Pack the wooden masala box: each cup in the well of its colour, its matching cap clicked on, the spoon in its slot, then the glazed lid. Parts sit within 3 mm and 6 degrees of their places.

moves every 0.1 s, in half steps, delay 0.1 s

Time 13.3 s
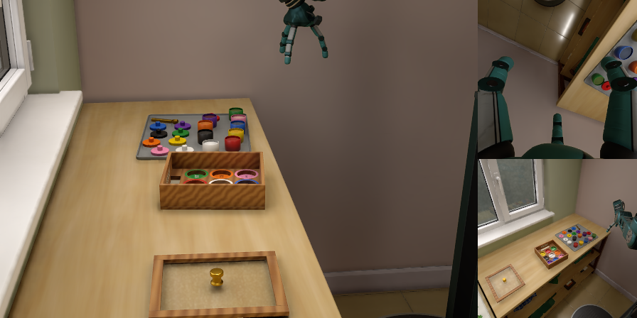C522 R549622777500600500400500496148t500416653i573542653m427542653e573559725

hold
R495508496501504502500t500506500i495497500m505497500
R488520489502508503500t500512500i490494500m510494500
R475540478505514507500t500511500i490494500m510494500
R464558469507522510500t500509500i491495500m509495500
R455570460509528513500t500506500i491495500m509495500
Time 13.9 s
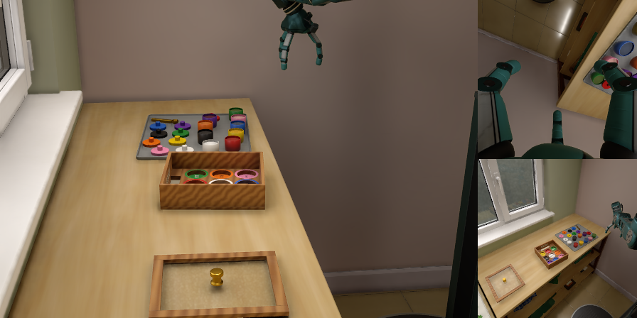C522 R544630773496600503400495507125t500429653i561535653m439535653e572563723

R451572454510532515500t500505500i491495500m509495500
R452570448508534514500t500505500i491495500m509495500
R453564447506534513500t500507500i491495500m509495500
R456558443505536511500t500508500i490494500m510494500
R458550439504536509500t500508500i490494500m510494500
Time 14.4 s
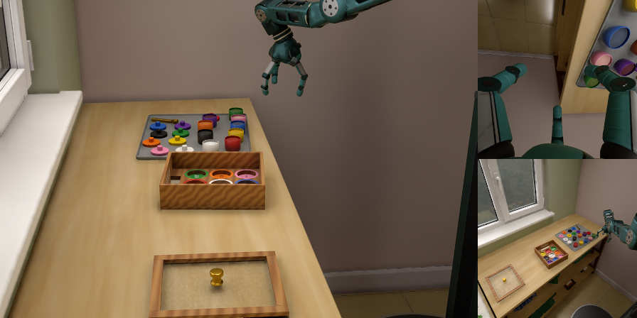C522 R532647760487598514408483536097t500439653i547527653m453527653e570575714

R461542437502538506500t500508500i490494500m510494500
R461534434501538504500t500508500i490494500m510494500
R462526431500536503500t500508500i490494500m510494500
R465520429498536501500t500509500i495497500m505497500
R465514429497538500500t500512500i496498500m504498500
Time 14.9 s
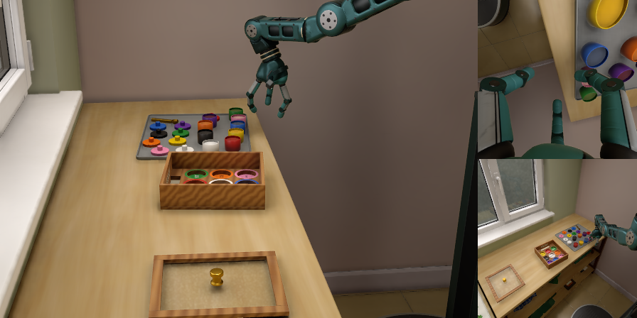C522 R522656742489598519426479564067t500452653i533519653m467519653e567581704

R467512428494538499500t500512500
R469508427494538499500t500507498i488493496m512493496
R469506424496536498500t500502500i499499500m501499500
R472504422496536498500t500501500
R474500421496538498500i505503501m495503501
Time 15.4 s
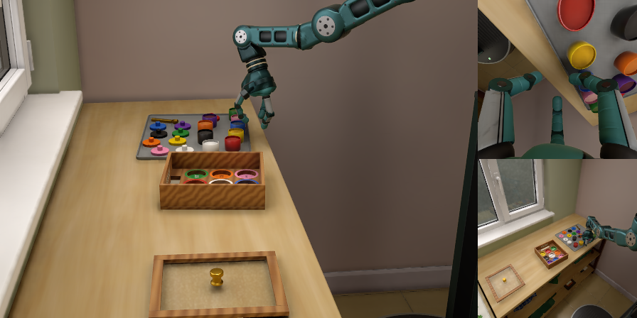C522 R514658722497598518452483586053t500463653i529517652m471517652e563584696

R480498419496538498500
R483492419496538501500
R489490418496538501500
R495486416496538501500
R501484414497536500500
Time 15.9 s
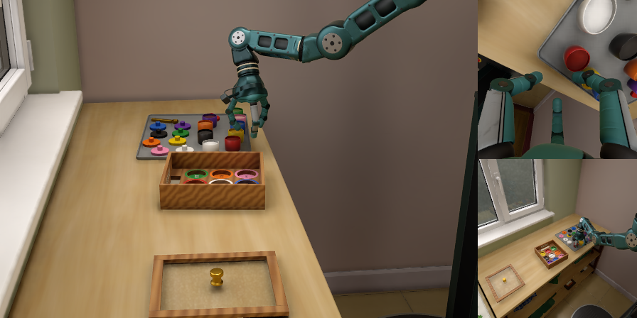C522 R510656700504599514485487598056t500463652i531518652m469518652e566594685

R507484412498536501500
R511484412498538504500
R516484411498538504500
R520484410500538503500
R522488409500538503500
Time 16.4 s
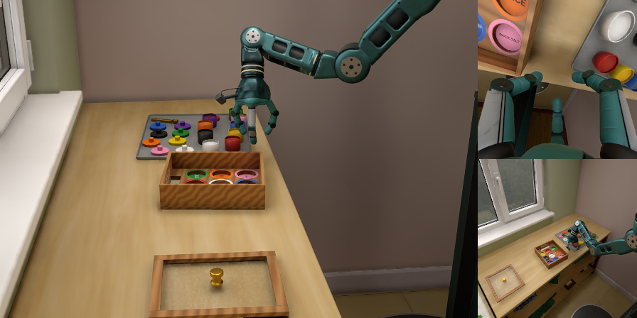C522 R513652676506599512518488598056t500463652i531518652m469518652e576605672

R525494407500538503500
R525500407500538503500
R525502410498536504500
R524504415498534504500
R520506430500528503500
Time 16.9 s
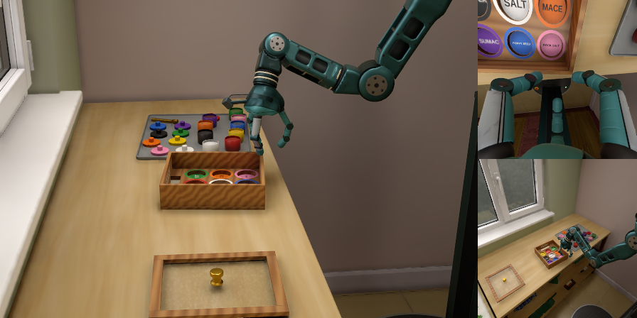C522 R520651652506599509550489586056t500463652i531518652m469518652e588613661

R512504450501520502500
R505502472500512500500
R502502489
hold
hold
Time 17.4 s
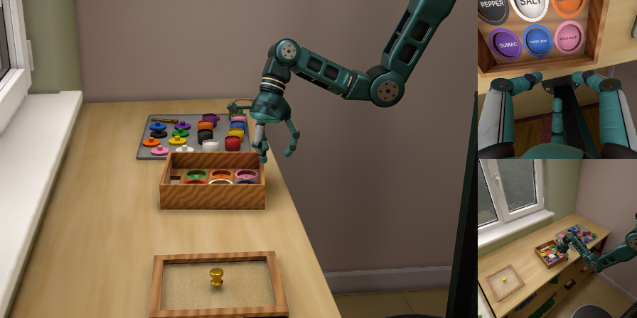C522 R522652644507599509558489580056t500463652i531518652m469518652e591614659

hold
B500500497
B500500488
B500500476
R500500503 B500500463
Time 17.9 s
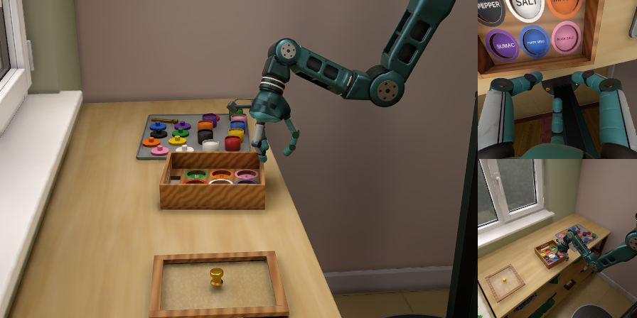C522 R521652648507599508561489579056t500463652i531518652m469518652e591614660

B500500452
B500500443
R501500502 B500500436
R501500502 B500500429
B500500424
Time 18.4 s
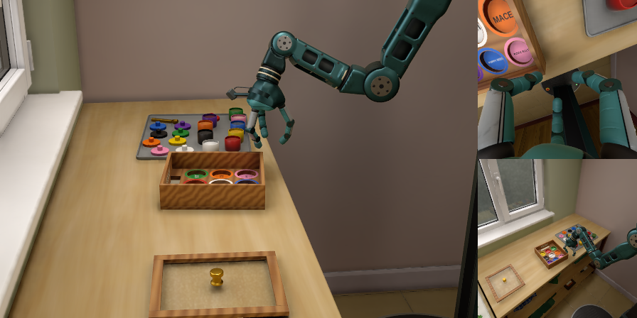C522 R522652676508599507576489564056t500463652i531518652m469518652e592614672

B500500421
B500500420
B500500421
B500500424
B500500429
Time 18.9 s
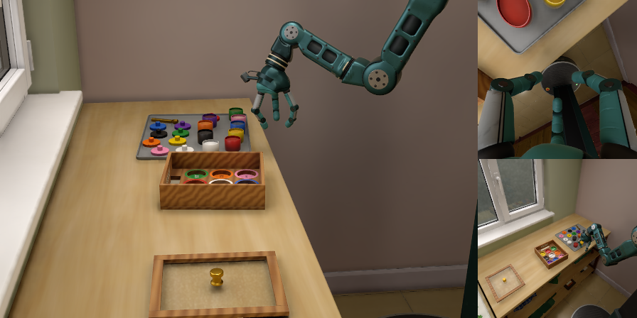C522 R531652710510599504591489539056t500463652i531518652m469518652e597614687

B500500435
B500500443
B500500453
B500500463
R499500498 B500500475
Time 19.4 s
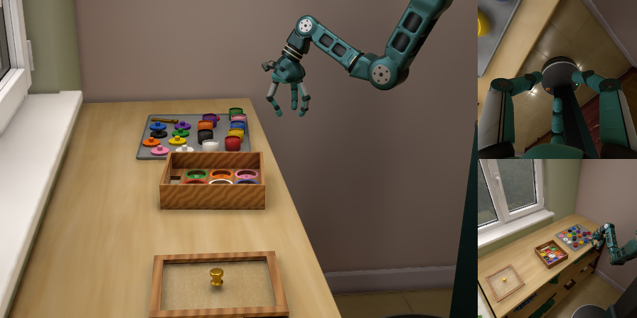C522 R543652732510599502597489521056t500463652i531518652m469518652e603614696

B500500487
R498500497 B504500497
B514500501
B527500501
R495502506500500500500 B540500500
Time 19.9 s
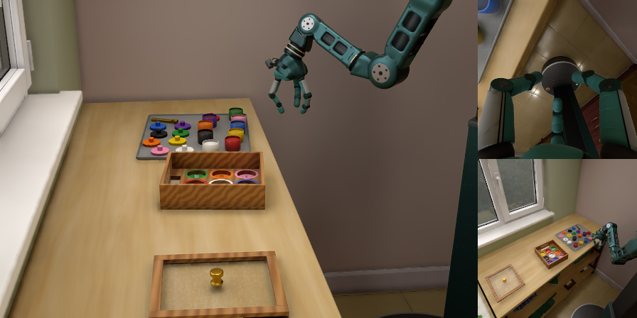C522 R541651737510599502598490518056t500463652i531518652m469518652e599614700

B551500500
B559500500
B563500500
B563500500
B561500500
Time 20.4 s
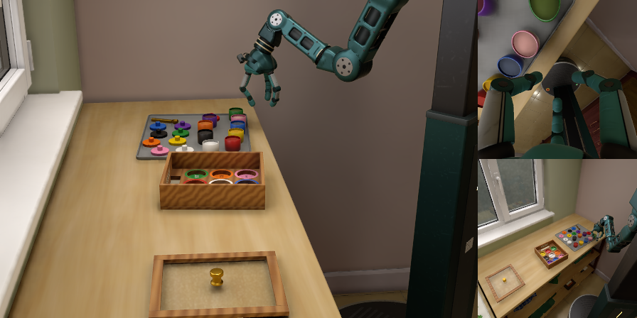C522 R516652758510599502598490518056t500463652i531518652m469518652e576614721

B555500500
B547500500
B536500500
B524500500
hold
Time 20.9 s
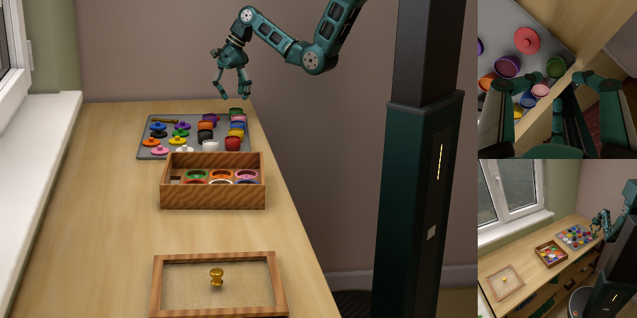C522 R499652774511599501598489518056t500463652i531518652m469518652e559614736

hold
hold
R508510494 B501500500
R508528497
R504548502500502500500
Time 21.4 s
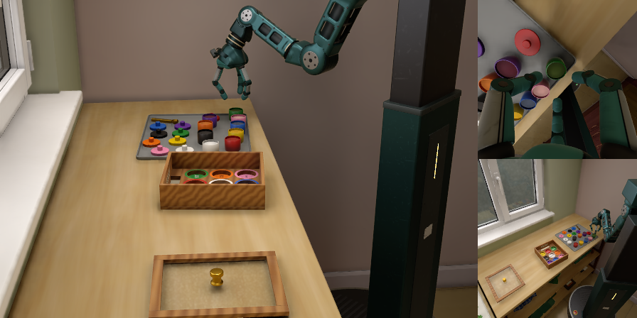C522 R501654772510599502598490518056t500463652i531518652m469518652e560615735

R501556502
R503548498
R502534496
R502520499
hold
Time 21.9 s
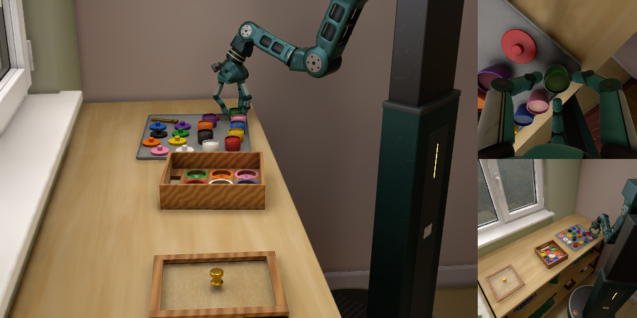C522 R501665773510599502598490518056t500463652i531518652m469518652e562616733

hold
R498500501t500503500i498499500m502499500
Rt500505500i496498500m504498500
Rt500505500
Rt500505500i496498500m504498500
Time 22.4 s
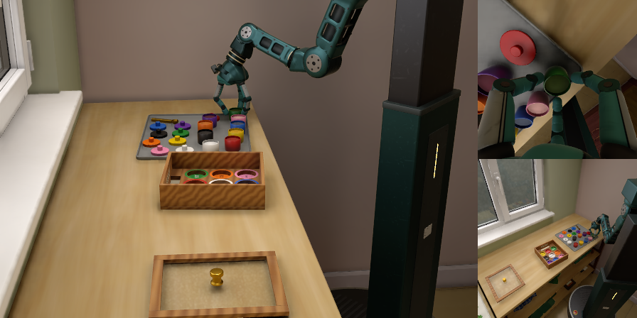C522 R501665773510599502598490518049t500468653i529517652m472516652e562616733

Rt500505500i496498500m504498500
Rt500505500i496498500m504498500
Rt500501500i500500501m504498500
Rt500504498i495497498m504497498
Rt500508497i489494496m509495496
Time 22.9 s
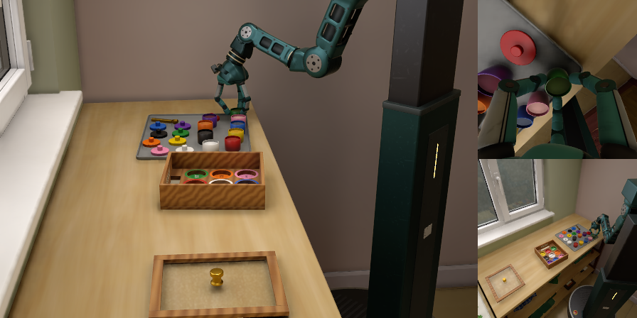C522 R501665773510599502598490518043t500471653i527516653m475515653e562616733

Rt500512495i485491493m513492494
R500498500t500511496
R500484500i486492494
R500466497500498500500
R498448490500496500500
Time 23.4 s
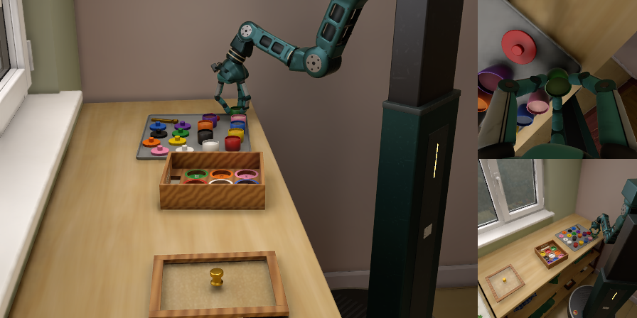C522 R501662773510599502598490518040t500473652i525515652m475514652e562616734

R494438477500492500500
R490438458500486500500
R487444439500480500500
R482456418499474498500
R478468406499470498500
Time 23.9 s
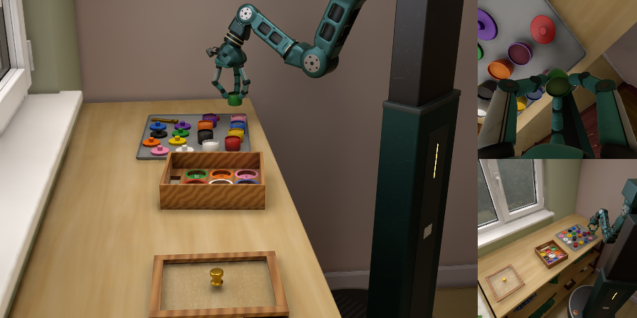C522 R498647760509599504594490532040t500473652i525515652m475514652e560616731

R477482401500468500500
R478490398500466500500
R478496396499466498500
R477500397497466500500
R477500397498466501500
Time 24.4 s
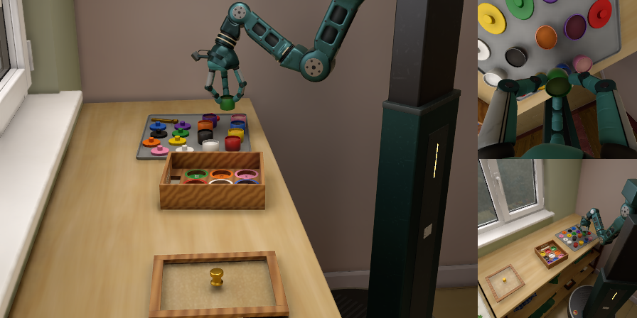C522 R492645733508599507580489559040t500473652i525515652m475514652e557616723

R477500397498466501500
R477500397498466501500
R477500397497466500500
R477498397500466500500
R477498397500468500500
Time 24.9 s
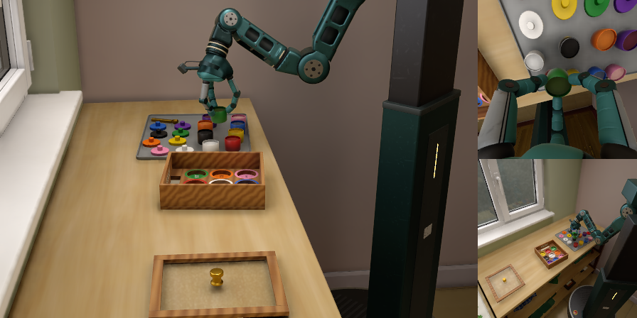C522 R486645705506599509557489581040t500473652i525515652m475514652e552615714

R478500398498468501500
R477500397497466500500
R477500397497466500500
R477498397498466501500
R478498398498466501500
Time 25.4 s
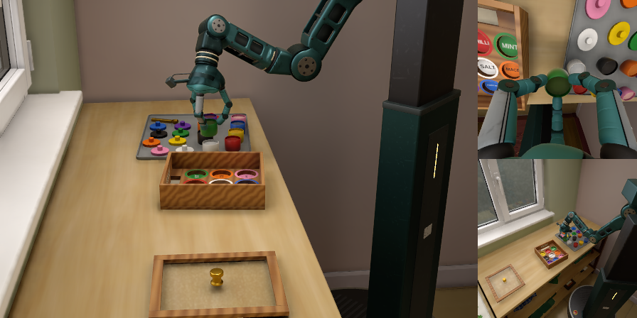C522 R480645677503599510530489595040t500473652i525515652m475514652e543610704

R478500398498466501500
R479506403498468501500
R481516413500472500500
R488536445500482500500
R494552477498492501500
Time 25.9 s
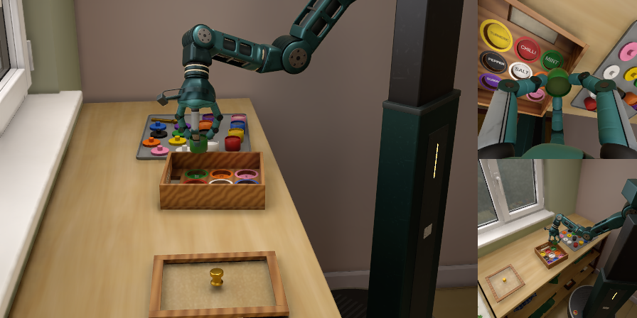C522 R475649654501599511504489599040t500473652i525515652m475514652e535601692

R499552496
R501540502
R501522502
hold
hold
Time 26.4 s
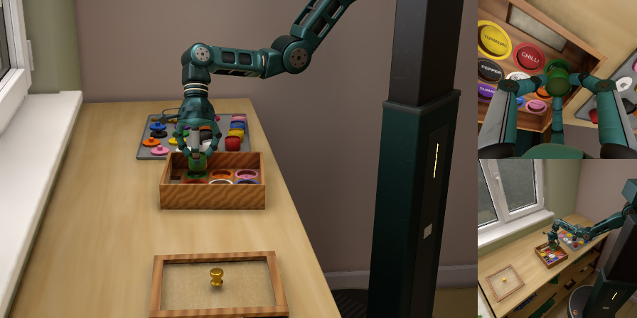C522 R475657654500599510503490599040t500473652i525515652m475514652e536602692

hold
R498510504497500500500
R495520506493500500500
R496524505
R500522503
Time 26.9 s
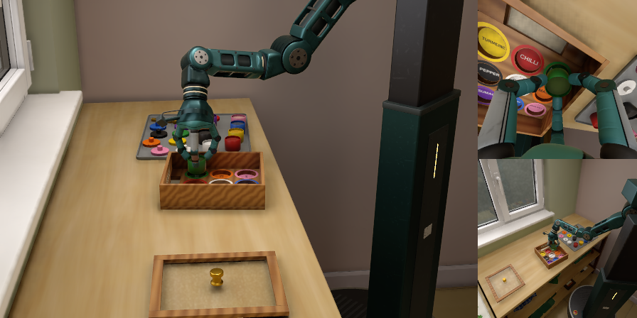C522 R474661654500600507503493600040t500473652i525515652m475514652e536602693

R500522500
R500520500
R500512500
Rt500509497m513494495
Rm513494495
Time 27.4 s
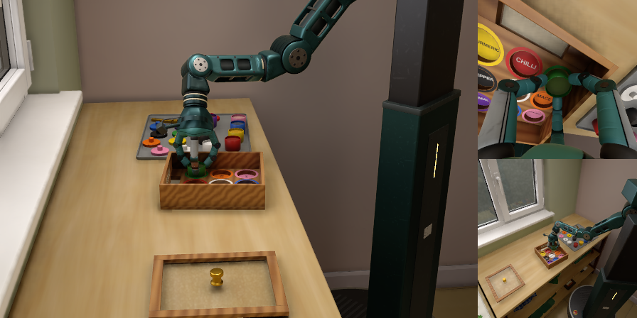C522 R474664654500600507503493600040t500473652i525515652m475514652e536602693

Rm513494495
Rt500507498i489494496m510495497
Rt500502499i496498499m504498499
Rt500499500i501500500m499500500
Rt500499500i501501500
Rt500498500i501501500m499501500
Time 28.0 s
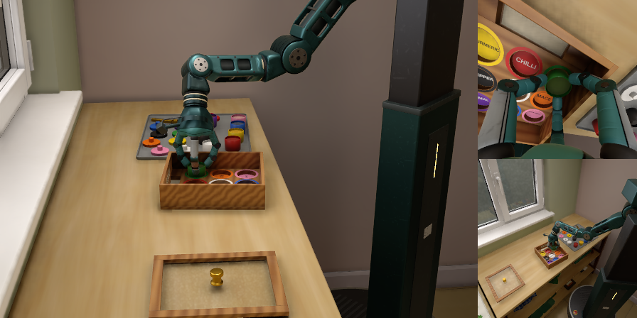C522 R474665654500600507503493600043t500472652i527515652m474515652e536602693

Rt500498500i502501500m498501500
Rt500497500i502501500
Rm498501500
Rt500497500
hold
R500496500
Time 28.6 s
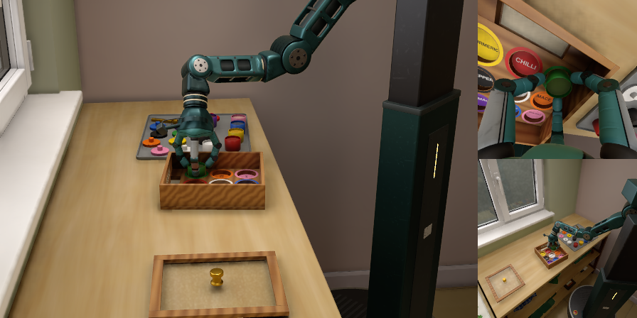C522 R474665654500600507503493600050t500468652i529517652m471517652e536602693

R500482500
R500466500t500499500
R501448504500502500500
R501436516498506501500t500498500i502501500m498501500
R504446541498516504500
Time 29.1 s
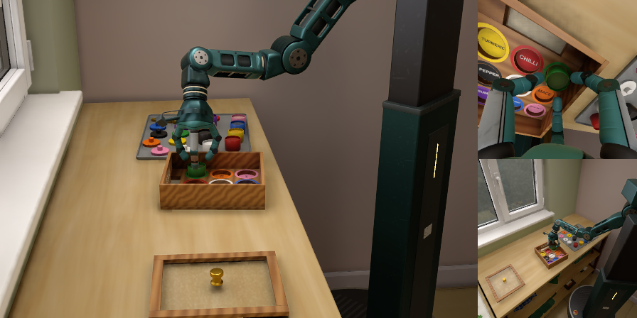C522 R474656655499600507504493600051t500466652i529517652m471517652e536603694

R505468567496526505500
R507486583496534505500
R507496590495536506500
R507500590496536508500
R506502589496536508500
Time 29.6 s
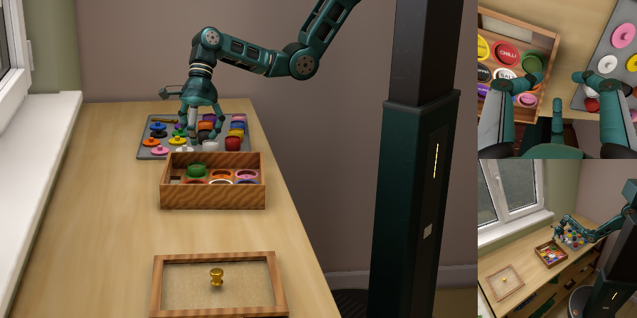C522 R475650674495600503531499595055t500465652i531518652m469518652e546611705

R505500587496536508500
R506500586497536507500
R507500588497536507500
R506502589496536508500
R506502589496536508500
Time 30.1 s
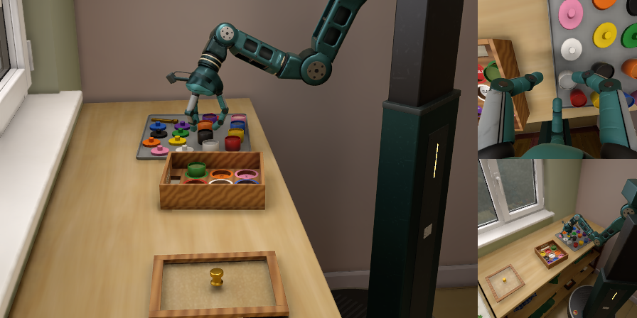C522 R477650697489599501560506580055t500465652i531518652m469518652e556616714

R507500588496536508500
R506500586496538508500
R505500587496538508500
R506502589497536507500
R506500589497536507500
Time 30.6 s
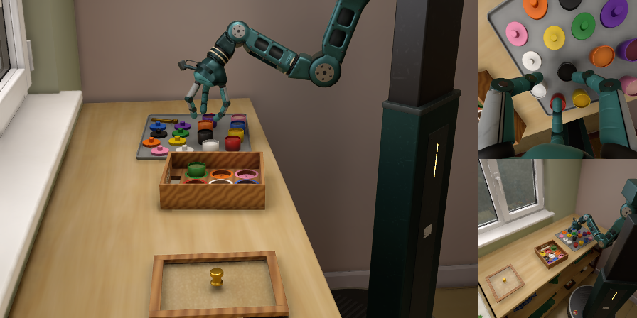C522 R478650721482598501583514554055t500465652i531518652m469518652e564619719

R506500586496536508500
R506502586496536508500
R507506588496536508500
R506508586496536508500
R505516584497534507500
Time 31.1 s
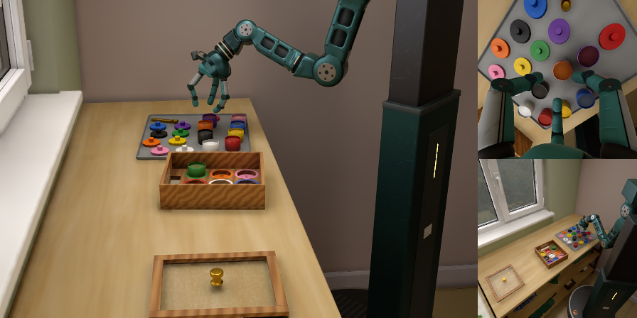C522 R479651744476597503595522524055t500465652i531518652m469518652e567619722

R505522574497530507500
R504530551499522506500
R501532526500512503500
R501520509
hold
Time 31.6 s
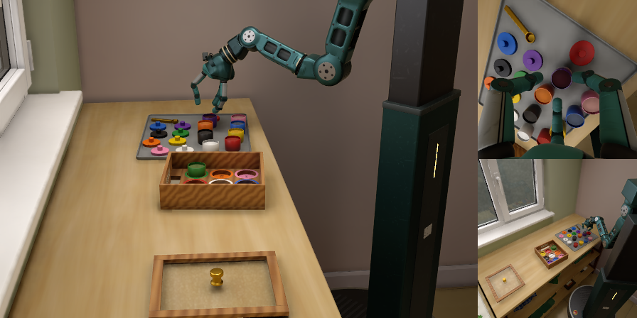C522 R480657758473596506596527504055t500465652i531518652m469518652e569619724

hold
hold
R499510498
R499520498
R499532498
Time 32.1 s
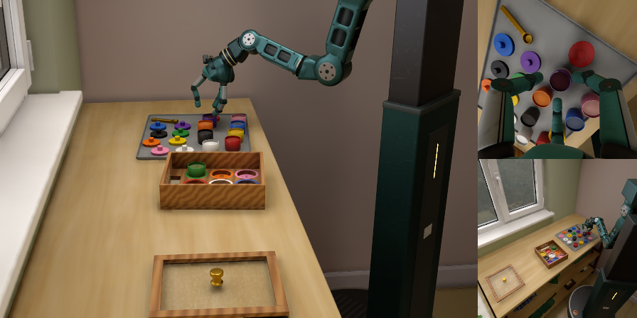C522 R480660758473596506596527504055t500465652i531518652m469518652e569619723

R499538498
R499534498
R500526500
R500514500
hold
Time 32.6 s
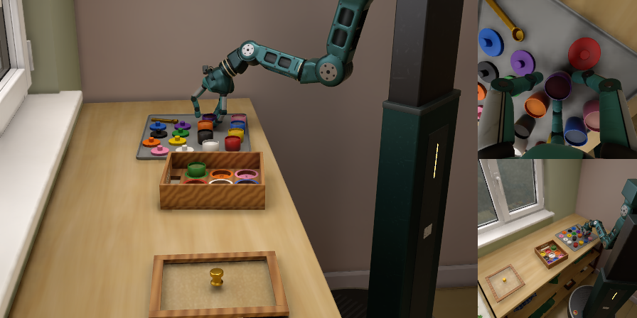C522 R480667758473596506596527504055t500465652i531518652m469518652e570620723

hold
Rt500502500i498499500m502499500
Rt500504500i496498500m504498500
hold
Rt500504500i496498500m504498500
Rt500504500i496498500m504498500
Ri496498500m504498500
Rt500501500i497498499m503498499
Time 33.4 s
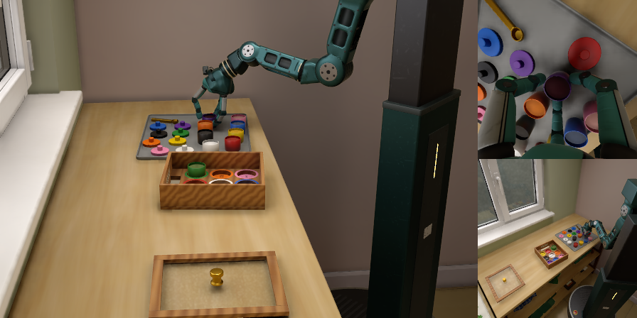C522 R480667758473596506596527504044t500470652i527515653m474515653e570620723

Rt500505498i492495497m508496497
Rt500509496i487492494m513493494
Rt500510496i486492494m513492494
R500496500
R500482500
R500464500
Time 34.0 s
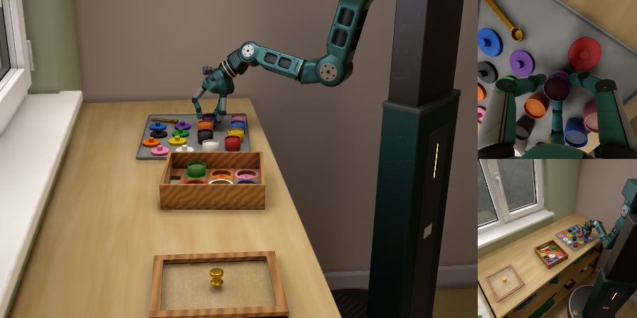C522 R480667758473596506596527504042t500471651i525515652m475515652e570620723

R501444494502498499500
R502432489502494499500
R503428473500488497500
R506434459502482496500
R510454442503474493500
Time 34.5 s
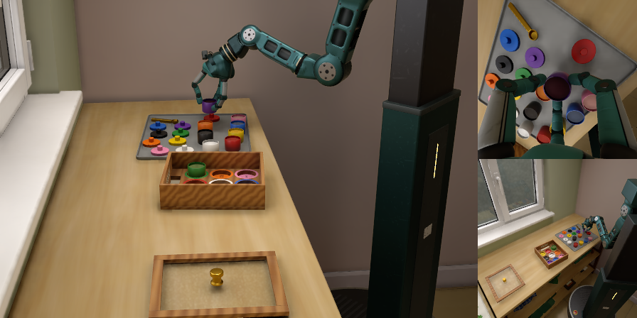C522 R480651754474596505596526510042t500471651i525515652m475515652e568619723

R514474429503466491500
R515490424501462492500
R514496422503462493500
R513500420503462493500
R513500420500462493500
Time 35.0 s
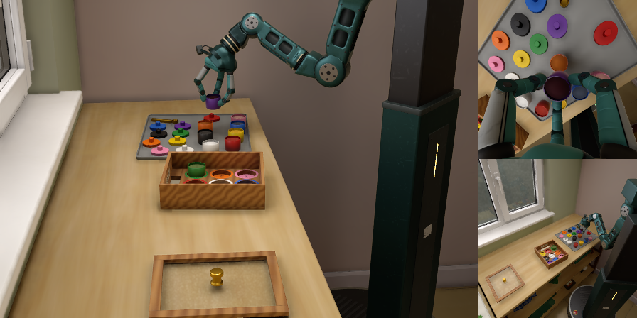C522 R484646735479598502589518541042t500471651i525515652m475515652e569620720

R514500422500462493500
R514500422500462493500
R514500422501464494500
R514498422499464496500
R514498422498462494500
